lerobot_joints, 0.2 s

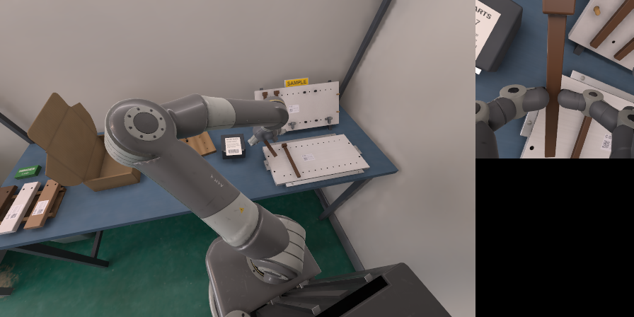R joints -49 50 -94 134 70 61 -30, 509 -212 136, 43 -21 -88, 11 -95 28, 9, tips 0 -19 158, 30 98 176, 0 13 159, -30 102 174. Torso joints 735. Base. Head -23 53. Camera 9 128 746, 56 -24 -79, -39 -92 0
{"j1.pos": -49.2, "j2.pos": 50.5, "j3.pos": -93.5, "j4.pos": 133.5, "j5.pos": 70.1, "j6.pos": 60.6, "j7.pos": -30.2, "grip.pos": 6, "thumb_x.pos": 0.0, "thumb_y.pos": -18.5, "thumb_z.pos": 157.8, "index_x.pos": 30.3, "index_y.pos": 97.9, "index_z.pos": 175.6, "middle_x.pos": 0.0, "middle_y.pos": 13.5, "middle_z.pos": 159.3, "ring_x.pos": -30.3, "ring_y.pos": 101.7, "ring_z.pos": 174.1, "t1.pos": 734.9, "forward.pos": 0.0, "left.pos": 0.0, "turn_left.pos": 0.0, "pan.pos": -22.8, "tilt.pos": 52.6}

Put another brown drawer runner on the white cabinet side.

{"j1.pos": -44.0, "j2.pos": 51.9, "j3.pos": -91.6, "j4.pos": 131.0, "j5.pos": 62.0, "j6.pos": 63.7, "j7.pos": -22.3, "grip.pos": 0, "thumb_x.pos": 0.0, "thumb_y.pos": -0.5, "thumb_z.pos": 145.8, "index_x.pos": 30.3, "index_y.pos": 97.8, "index_z.pos": 175.6, "middle_x.pos": 0.0, "middle_y.pos": -11.6, "middle_z.pos": 144.3, "ring_x.pos": -30.3, "ring_y.pos": 108.3, "ring_z.pos": 169.3, "t1.pos": 734.9, "forward.pos": 0.1, "left.pos": 0.0, "turn_left.pos": 0.0, "pan.pos": -22.7, "tilt.pos": 52.6}
